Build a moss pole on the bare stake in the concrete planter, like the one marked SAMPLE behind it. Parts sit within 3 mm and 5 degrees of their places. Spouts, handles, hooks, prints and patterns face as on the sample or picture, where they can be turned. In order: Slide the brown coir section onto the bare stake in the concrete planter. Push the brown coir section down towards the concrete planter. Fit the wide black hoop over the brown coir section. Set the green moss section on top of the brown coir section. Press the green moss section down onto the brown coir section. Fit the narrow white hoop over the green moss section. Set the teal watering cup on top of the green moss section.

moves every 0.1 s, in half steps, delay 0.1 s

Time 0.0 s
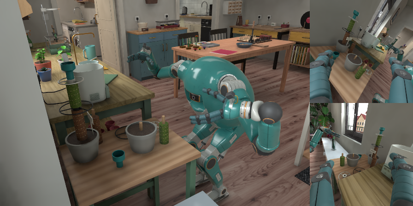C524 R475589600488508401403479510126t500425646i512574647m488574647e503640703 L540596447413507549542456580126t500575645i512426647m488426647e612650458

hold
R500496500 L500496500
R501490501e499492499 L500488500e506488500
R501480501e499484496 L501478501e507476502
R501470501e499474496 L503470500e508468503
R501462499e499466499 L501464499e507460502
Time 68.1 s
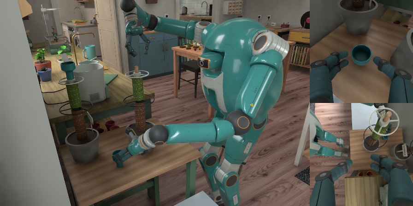C524 R480561531520591464412500452042t500470645i512529646m488529646e493534617 L460652454434563541553501585060t500538645i512461646m488461646e574611439

L484516509t500495500i500505500m500505500
L490508506t500491500i500511500m500511500
L497504503t500496500i500503500m500503500
Lt500486498i500510499m500510499
Lt500476493i500518496m500518496
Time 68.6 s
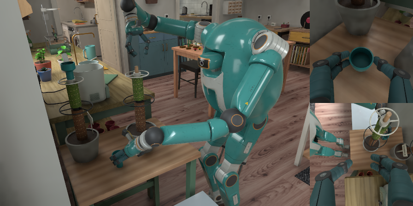C524 R480561531520591464412500452042t500470645i512529646m488529646e493534617 L457655456434563541553501585053t500535645i512465646m488466647e569610442

Lt500469489i500525493m500524493
Lt500472490i500524494m500522494
Li500524494m500523494
Lt500474492m500522495
Lt500475492i500522495m500521495
Lm500520495
L500498500t500476493i500521495m500519495
L500488500t500477493
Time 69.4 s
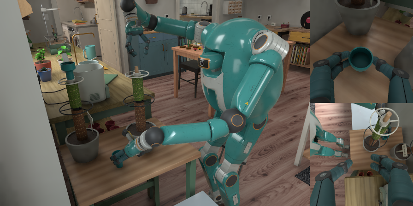C524 R480561531520591464412500452042t500470645i512529646m488529646e493534617 L457655456434563541553501585048t500532645i512467646m488468646e570610442

L499472501e501498499
L500444500i500520496m500519496e502494490
L500418500e503488479
L500402500e500482473
L500396503e493478474
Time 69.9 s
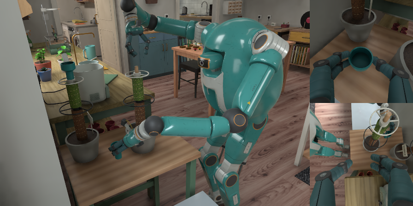C524 R480561531520591464412500452042t500470645i512529646m488529646e493534617 L457641456434563541553501585048t500532645i512467646m488468646e570609439

L500392503e489472475
L503394503t500478494m500518496e484466476
L501392504500502500500e480462478
L504394504e477460480
L504396504500502500500t500478494i500519496e476458481
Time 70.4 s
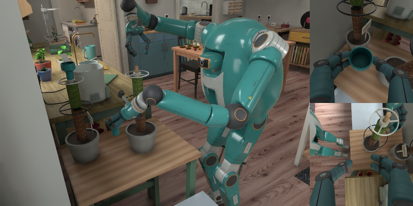C524 R480561531520591464412500452042t500470645i512529646m488529646e493534617 L457611457434563540553501585048t500532645i512467646m488468647e567601433

L502392506500502500500m500517496e471452483
L504392507t500479494e468450485
L505394509500502500500e468448488
L508392512500504500500e469444490
L510396515e471442494
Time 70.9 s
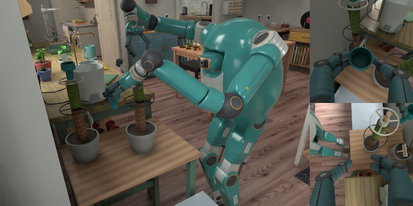C524 R480561531520591464412500452042t500470645i512529646m488529646e493534617 L459582458435564541554501584048t500532645i512467647m488468647e560588428

L513396518499502499500e470442497
L516396521e470440500
L519404528e473444503
L523412535500502500500e477450504
L529434541e481466506
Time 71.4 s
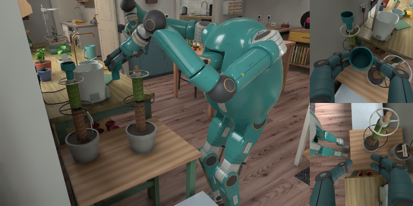C524 R480561531520591464412500452042t500470645i512529646m488529646e493534617 L463554465436564541555502583048t500532645i512467647m488468647e552572428

L530460546
L531478547
L532488549
L532498549
L531506547
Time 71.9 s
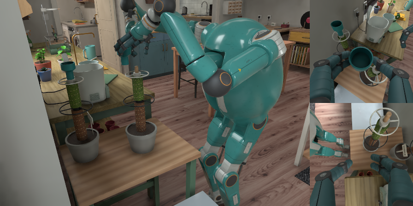C524 R480561531520591464412500452042t500470645i512529646m488529646e493534617 L472546477436564542556502583048t500532645i512467647m488468647e549567429

L533510546
L530512543e496516514
L525512537e495516515
L518510527
L509506513499502499500
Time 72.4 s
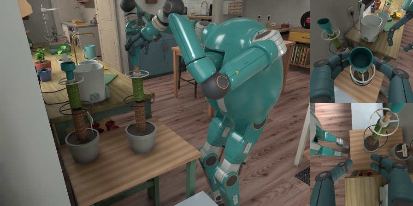C524 R480561531520591464412500452042t500470645i512529646m488529646e493534617 L479548488436564542556502583048t500532645i512467647m488468647e548571432

hold
hold
L500500500
hold
L501504501
L501510501501500501500
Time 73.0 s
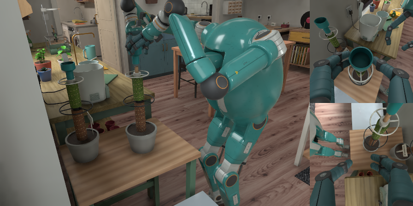C524 R480561531520591464412500452042t500470645i512529646m488529646e493534617 L480549489436565542556502583048t500532645i512467647m488468647e548571432

L500512500
L500510500
L500510500
L500510500
L500510500
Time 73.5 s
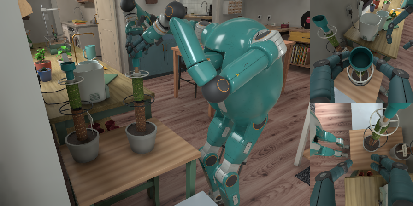C524 R480561531520591464412500452042t500470645i512529646m488529646e493534617 L480552490436564542556502583048t500532645i512467647m488468647e549574432

L500510500
L500512500
L500512500
L500512500
L500512500
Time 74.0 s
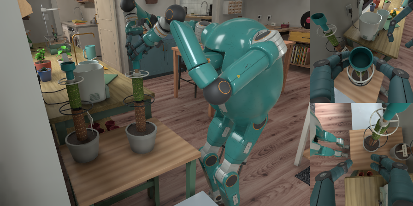C524 R480561531520591464412500452042t500470645i512529646m488529646e493534617 L480554490436564542556502583048t500532645i512467646m488468646e550575431

L500514500
L500514503
L499514501
L500514500
L500514500
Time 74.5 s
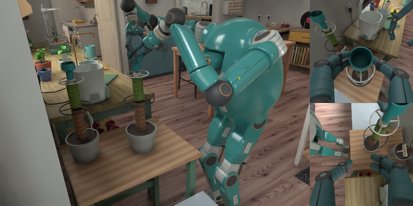C524 R480561531520591464412500452042t500470645i512529646m488529646e493534617 L480557490436564542556502583048t500532645i512467646m488468646e551577431

L499514501
L499514501
L500514500
L500514500
L500516500
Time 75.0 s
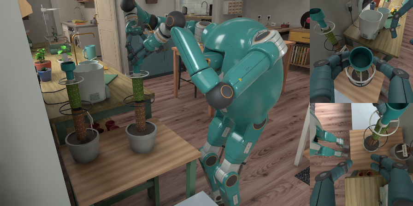C524 R480561531520591464412500452042t500470645i512529646m488529646e493534617 L480559490435563542556502583048t500532645i512467646m488468646e552579431

L500500500500500500500
hold
hold
hold
hold
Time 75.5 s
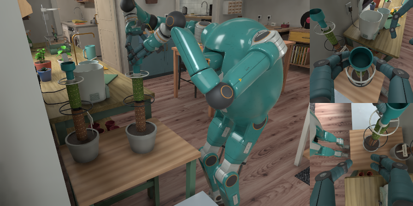C524 R480561531520591464412500452042t500470645i512529646m488529646e493534617 L480559490435563542556502583048t500532645i512467647m488468646e552579431

hold
L499502501500500497500t500485497i500513498m500512498
L499504501t500496499i500504499m500503499
Lt500501500i500499500m500499500
Lt500502500i500498500m500498500
Lt500503500i500497500m500497500
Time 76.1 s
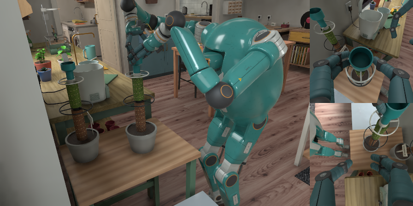C524 R480561531520591464412500452042t500470645i512529646m488529646e493534617 L480559490436564542556502583050t500533645i512466647m488467646e552579431

L501502499t500504500i500496500m500496500
L510496494t500512500i500488500m500488500
L524492484i500491500
L544490469m500493500
L557490453i500498500
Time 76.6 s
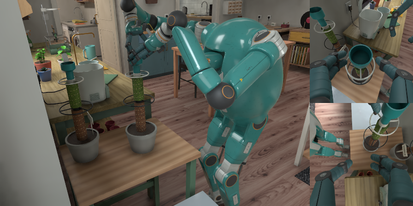C524 R480561531520591464412500452042t500470645i512529646m488529646e493534617 L483558488436564542556502583071t500544645i512456647m488456647e553579429

L542500439500498500500e542512466
L517512426499496499500e541516471
L490522416500492497500e541516474
L473528406500490497500e540514478
L469532407500490497500
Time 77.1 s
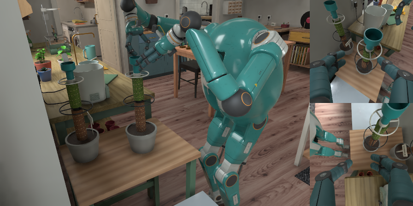C524 R480561531520591463412500452042t500470645i512529646m488529646e493534617 L490560470435564540553501585076t500547645i512454647m488454647e565582420

L471528416500490500500
L478520439500492500500
L487514464
L494506484
L499502496499498499500
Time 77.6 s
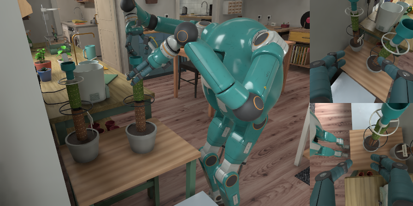C524 R480561531520591464412500452042t500470645i512529646m488529646e493534617 L484566451433565536547500588076t500547645i512454647m488454647e571584417

hold
L500500500
hold
hold
hold
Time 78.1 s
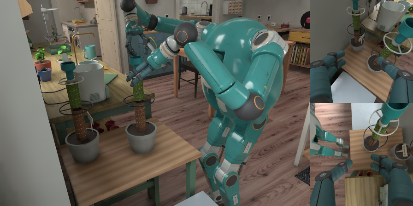C524 R480561531520591464412500452042t500470645i512529646m488529646e493534617 L484567450433566535547500588076t500547645i512454647m488454647e571584417

hold
hold
hold
hold
hold
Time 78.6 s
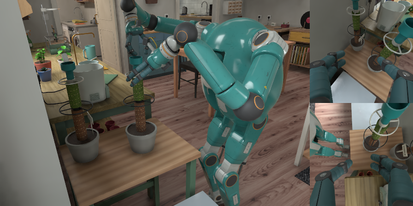C524 R480561531520591464412500452042t500470645i512529646m488529646e493534617 L484567450433566535547500588076t500547645i512454647m488454647e571584417

done
